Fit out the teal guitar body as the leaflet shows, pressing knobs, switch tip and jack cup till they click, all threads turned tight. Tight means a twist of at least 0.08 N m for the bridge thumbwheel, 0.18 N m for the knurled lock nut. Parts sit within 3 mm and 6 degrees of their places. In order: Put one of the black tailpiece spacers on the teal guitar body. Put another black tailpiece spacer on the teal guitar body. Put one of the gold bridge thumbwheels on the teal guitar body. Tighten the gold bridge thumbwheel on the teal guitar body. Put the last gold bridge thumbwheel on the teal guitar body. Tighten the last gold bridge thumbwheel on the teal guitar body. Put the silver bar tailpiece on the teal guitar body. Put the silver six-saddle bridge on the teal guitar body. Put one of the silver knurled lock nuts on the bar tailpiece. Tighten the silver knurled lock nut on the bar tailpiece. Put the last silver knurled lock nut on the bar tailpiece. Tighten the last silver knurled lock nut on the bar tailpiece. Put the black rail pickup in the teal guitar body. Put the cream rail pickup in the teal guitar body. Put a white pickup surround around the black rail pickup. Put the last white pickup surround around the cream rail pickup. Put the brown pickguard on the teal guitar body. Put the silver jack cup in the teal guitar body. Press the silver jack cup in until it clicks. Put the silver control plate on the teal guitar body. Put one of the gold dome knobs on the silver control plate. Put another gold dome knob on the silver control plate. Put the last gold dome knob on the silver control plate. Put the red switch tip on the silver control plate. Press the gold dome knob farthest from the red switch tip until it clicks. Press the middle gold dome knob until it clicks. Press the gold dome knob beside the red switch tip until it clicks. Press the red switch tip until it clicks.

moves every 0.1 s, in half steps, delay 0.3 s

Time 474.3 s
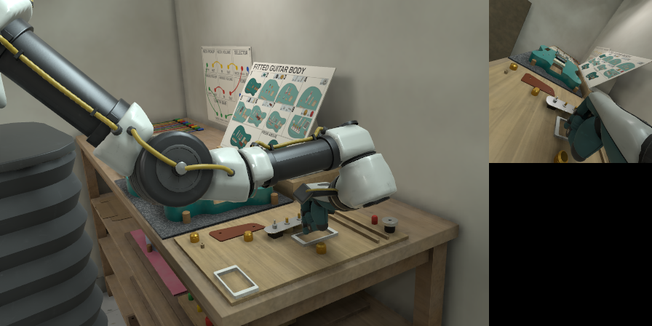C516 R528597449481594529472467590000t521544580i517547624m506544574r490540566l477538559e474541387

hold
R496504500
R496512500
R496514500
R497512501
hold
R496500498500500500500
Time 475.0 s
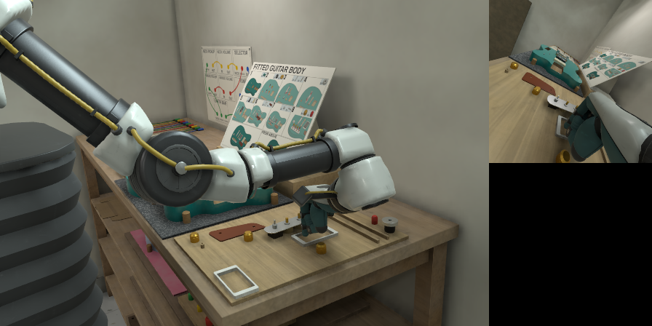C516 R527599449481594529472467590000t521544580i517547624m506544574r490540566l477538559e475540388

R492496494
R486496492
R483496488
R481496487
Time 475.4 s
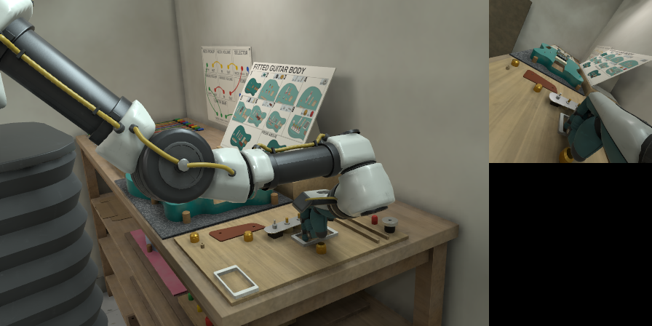C516 R527600449481594529472467590000t521544580i517547624m506544574r490540566l477538559e475540388

R481496487
R481496489
R481496489
R481498489
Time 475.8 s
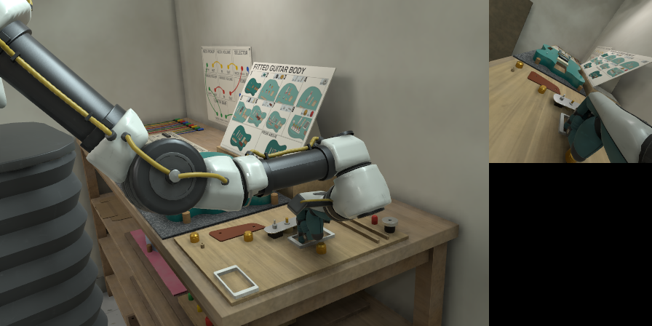C516 R525600447481594528472467590000t521544580i517547624m506544574r490540566l477538559e472543385

R482496490
R481496487
R481496487
R481498489
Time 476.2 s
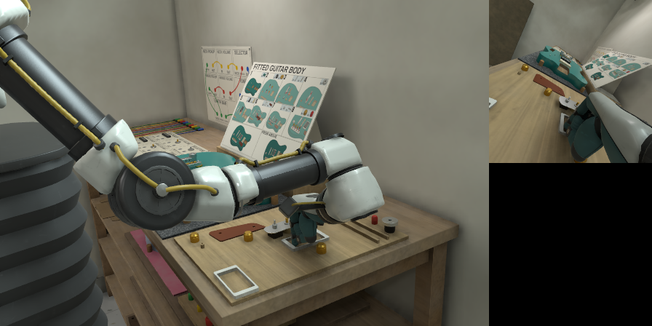C516 R521600444481594529472467590000t521544580i517547624m506544574r490540566l477538559e468546380

R482498490
R483496488
R481496487
R481496489
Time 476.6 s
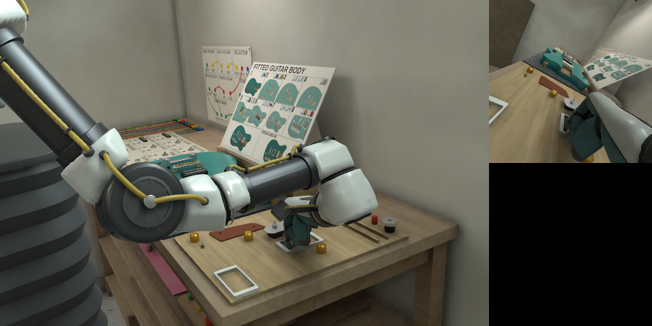C516 R518600442481594529472467590000t521544580i517547624m506544574r490540566l477538559e466548376

R481498489
R482496490
R483498488
R483496488
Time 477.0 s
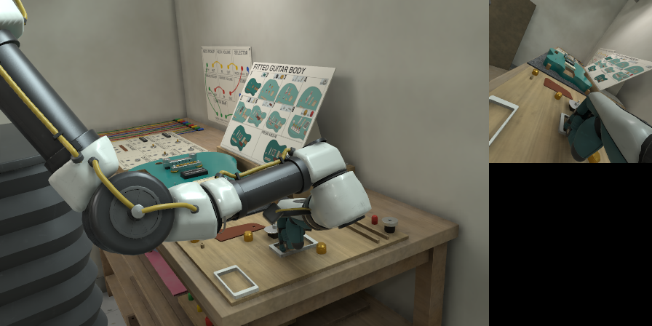C516 R515600439481594528472467590000t521544580i517547624m506544574r490540566l477538559e463549372

R483498488
R484496491
R487498494
R494494499
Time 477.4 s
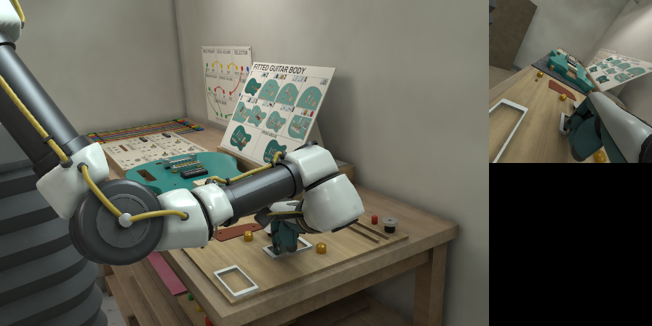C516 R512600437481594528472467590000t521544580i517547624m506544574r490540566l477538559e460550368

R497482501
R499472502
R498478499
hold
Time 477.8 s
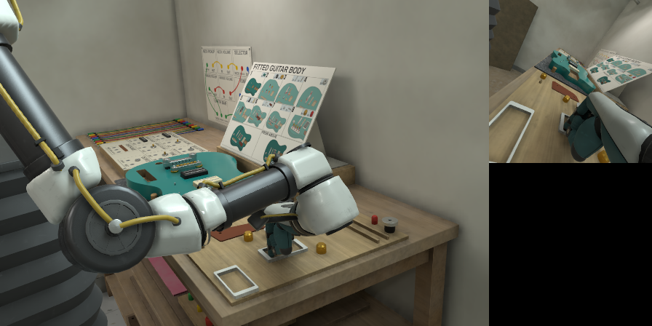C516 R509600436481594529472467590000t521544580i517547624m506544574r490540566l477538559e459550365

hold
hold
hold
hold
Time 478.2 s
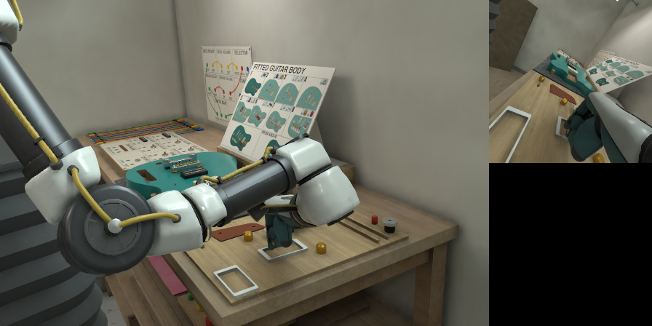C516 R510596435481594528472467590000t521544580i517547624m506544574r490540566l477538559e459550363

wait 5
R499498502
hold
hold
hold
R493484510
R485474524
R473472547
R460480566
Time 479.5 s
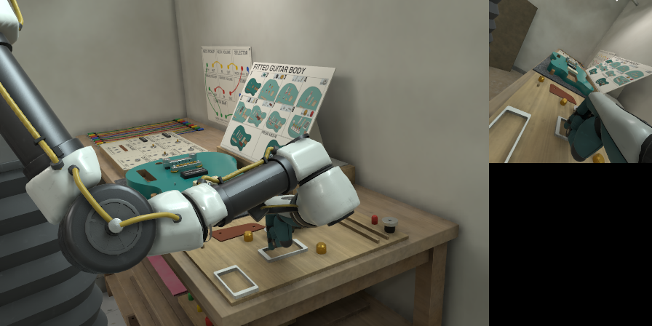C516 R510597436481594529472467590000t521544580i517547624m506544574r490540566l477538559e459550364

R454486580
R450494583
R450504583
R455514577
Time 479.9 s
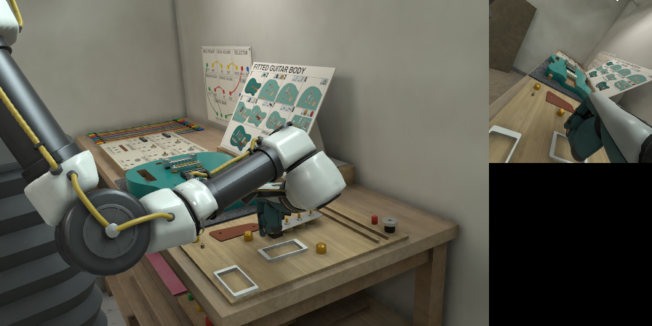C516 R505592444481594529472467590000t521544580i517547624m506544574r490540566l477538559e456553369

R467522555
R478526534
R489518515
hold
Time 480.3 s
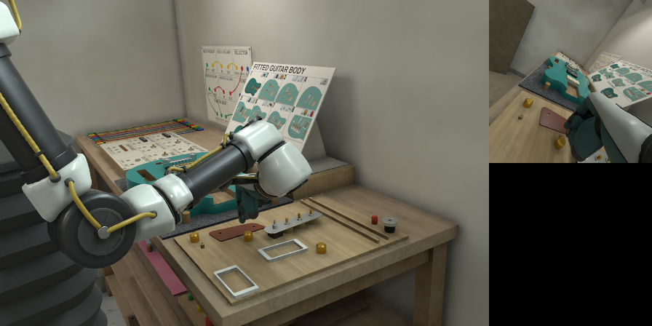C516 R494594462481594529472467590000t521544580i517547624m506544574r490540566l477538559e445557387

hold
hold
hold
hold
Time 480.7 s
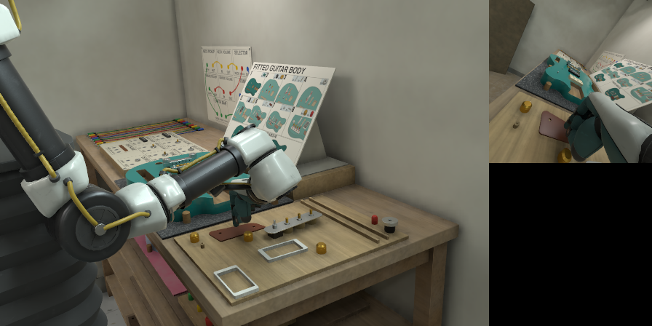C516 R492598465481594528472467590000t521544580i517547624m506544574r490540566l477538559e444557389

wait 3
R497498501
R497502501
R497504503
R497506501
R499504502
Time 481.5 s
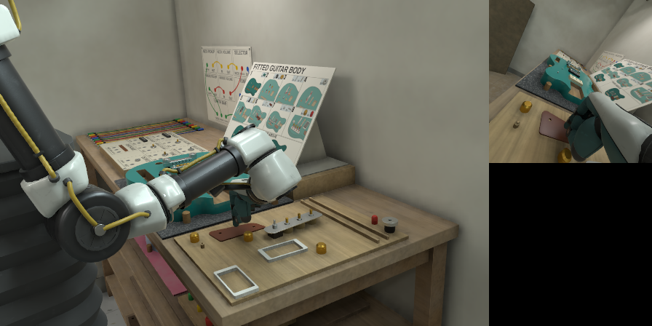C516 R492598465481594529472467590000t521544580i517547624m506544574r490540566l477538559e444557389

R499504502
R497502501
hold
R497500501
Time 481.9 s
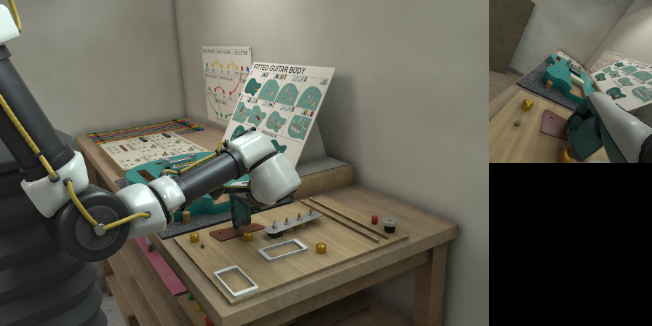C516 R492599465481594529472467590000t521544580i517547624m506544574r490540566l477538559e444557389

R499500502
R499500502
R498500499
R498500499
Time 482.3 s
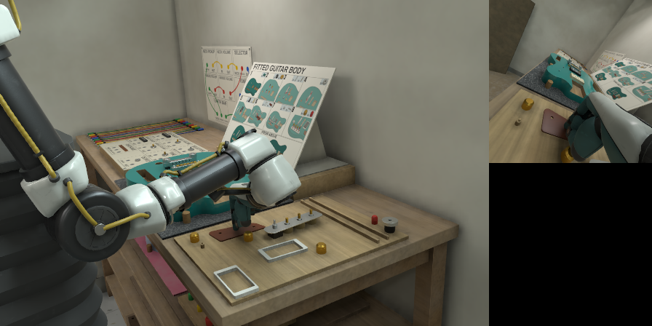C516 R492600465481594529472467590000t521544580i517547624m506544574r490540566l477538559e444557389

R497502501
hold
R497498501
hold
Ri500502501
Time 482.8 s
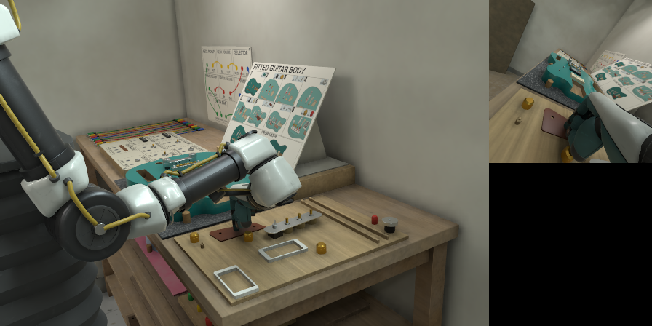C516 R492600466481594529472467590000t521544580i517547624m506544574r490540566l477538559e444557389

hold
hold
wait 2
R498500499
hold
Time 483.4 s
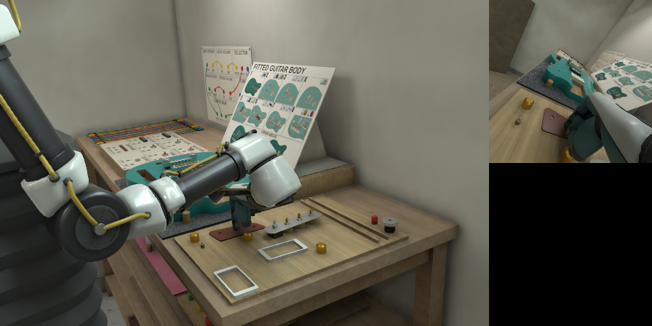C516 R492600465481594529472467590000t521544580i517549625m506544574r490540566l477538559e444557389

hold
R493500497i499499500
R487500494i500498499
R484500493i500498499
R482500492
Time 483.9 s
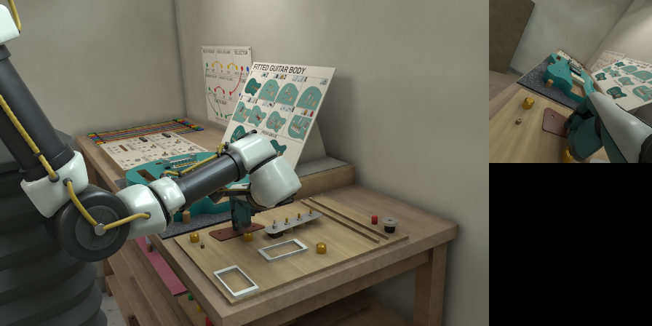C516 R492600465481594529472467590000t521544580i517550625m506544574r490540566l477538559e444557389

R482500490
R484500491
R489500495
R494498499i499502501
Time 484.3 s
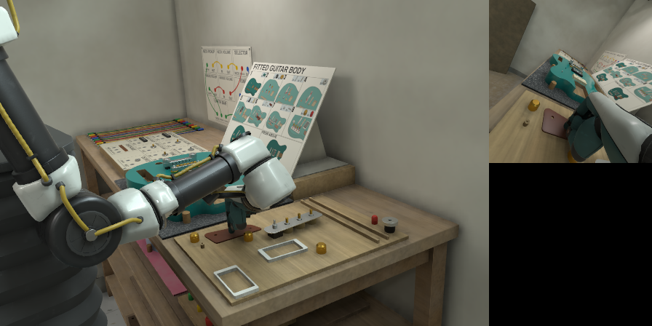C516 R489600463481594529472467590000t521544580i517546624m506544574r490540566l477538559e442558387

R497488501
R497478501
R499480502
Ri500501500
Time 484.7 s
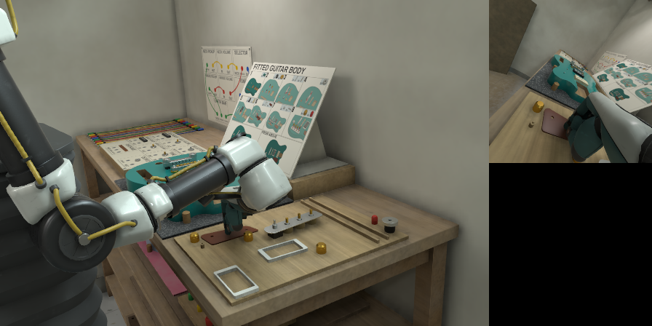C516 R488600462481594529472467590000t521544580i517546624m506544574r490540566l477538559e440559386

hold
hold
hold
Ri500502501
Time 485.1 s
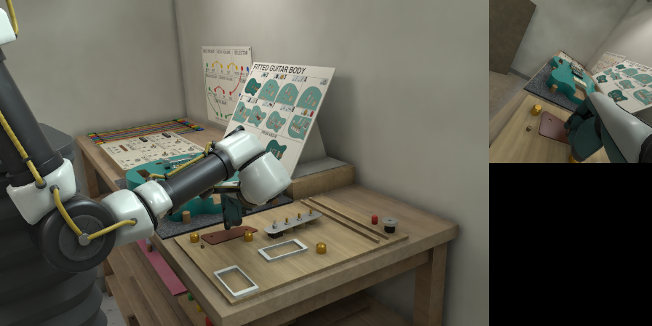C516 R488598462481594529472467590000t521544580i517546624m506544574r490540566l477538559e440559385

hold
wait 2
R497482501
R497470501
R497474501
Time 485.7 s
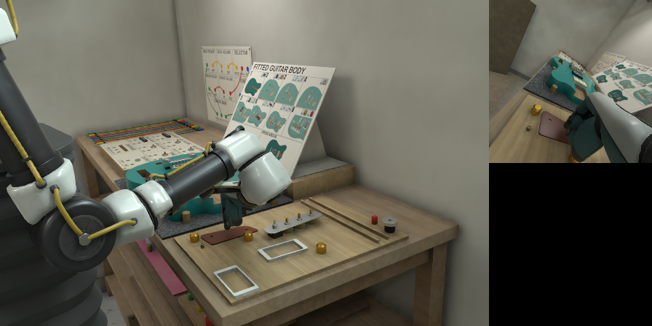C516 R488598462481594529472467590000t521544580i518548625m506544574r490540566l477538559e440559385

hold
hold
hold
Rt499500502i499503501
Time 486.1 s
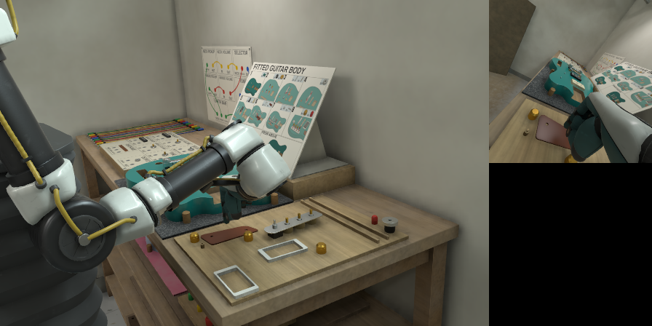C516 R488594463481594529472467590000t521544580i518548625m506544574r490540566l477538559e440559385

Rt499498518i498517504
Rt497481538i497538503l501500500
Rt495458540i498549499
Rt495448524i499541495l501501500
Rt497463507i500525495
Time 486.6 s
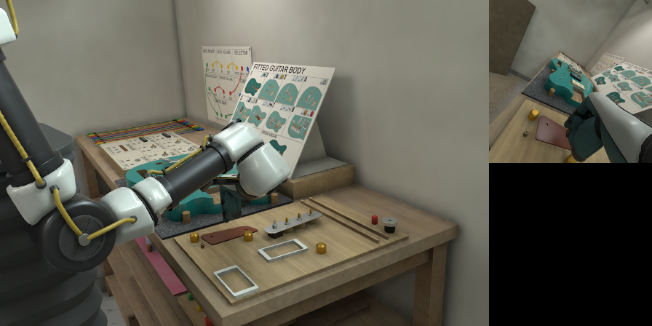C516 R488594462481594529472467590000t520544591i516558627m506544574r490540566l477538559e440559385

Rt499481499
Rt500492498
hold
hold
